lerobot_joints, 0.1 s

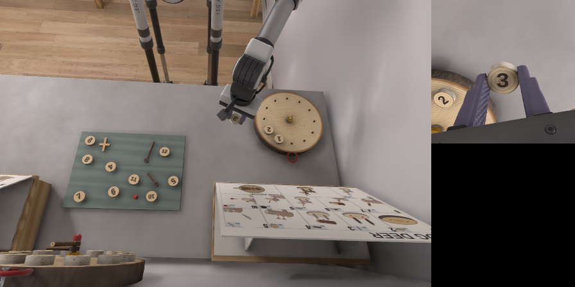R joints -87 110 98 121 77 73 -2, 605 188 887, -1 -1 -100, -49 -87 1, 33. Torso joints 612. Base. Camera 970 70 1558, -38 7 -92, 5 100 5
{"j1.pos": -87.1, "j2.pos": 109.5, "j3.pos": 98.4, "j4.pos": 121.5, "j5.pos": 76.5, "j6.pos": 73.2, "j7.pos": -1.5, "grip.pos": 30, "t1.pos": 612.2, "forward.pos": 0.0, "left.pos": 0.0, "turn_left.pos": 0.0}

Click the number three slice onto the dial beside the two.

{"j1.pos": -94.7, "j2.pos": 107.1, "j3.pos": 97.6, "j4.pos": 117.9, "j5.pos": 77.4, "j6.pos": 75.5, "j7.pos": -11.6, "grip.pos": 20, "t1.pos": 611.3, "forward.pos": -0.1, "left.pos": 0.0, "turn_left.pos": 0.0}
